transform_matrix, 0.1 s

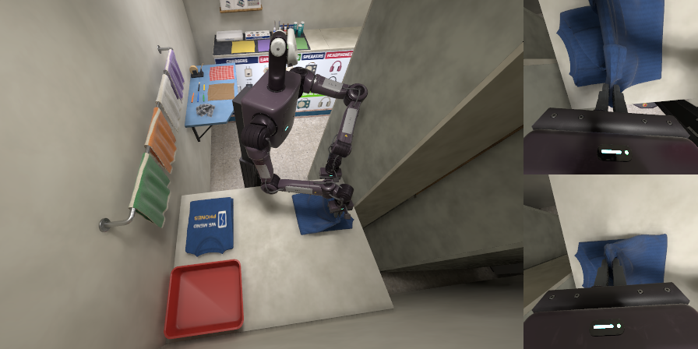R 546 -197 212, 18 -8 -98, -82 -57 -10, 7. L 435 -42 214, 12 -12 -99, -92 -38 -6, 7. Base. Camera 366 -691 1212, -26 45 -85, 88 47 -2
right matrix: 0.548 -0.816 0.183 0.546 -0.818 -0.569 -0.084 -0.197 0.173 -0.104 -0.979 0.212; gripper: 0.007
left matrix: 0.372 -0.921 0.118 0.435 -0.916 -0.384 -0.117 -0.042 0.153 -0.064 -0.986 0.214; gripper: 0.007
base: 0.000 0.000 0.000

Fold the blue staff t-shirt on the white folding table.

right matrix: 0.546 -0.815 0.194 0.567 -0.820 -0.567 -0.076 -0.181 0.172 -0.118 -0.978 0.198; gripper: 0.006
left matrix: 0.370 -0.920 0.126 0.459 -0.916 -0.385 -0.117 -0.026 0.156 -0.072 -0.985 0.200
